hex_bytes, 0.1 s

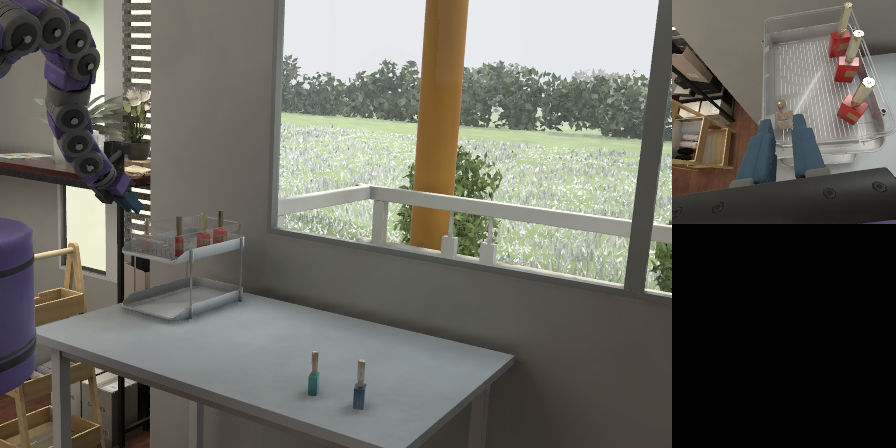R -503 335 1901, 35 65 67, 89 -1 -46, 21. Base. Camera 617, 1 18 98, 100 -5 0

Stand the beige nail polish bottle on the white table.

7FE7FB800800800800C79800800800
